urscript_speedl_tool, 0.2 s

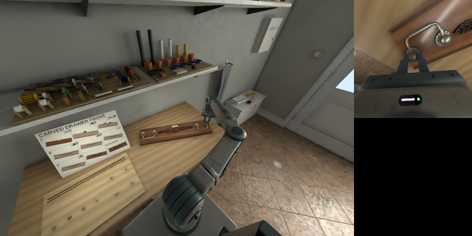R 254 701 737, 0 100 0, -98 0 19, 24. Base. Camera 765, 0 67 75, 100 0 0

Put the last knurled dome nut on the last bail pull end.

speedl(in_tool([-0.002, 0.000, 0.018, 0.00, 0.00, 0.00]), a=5)
rq_move(232)
set_base([0.000, 0.000, 0.00])
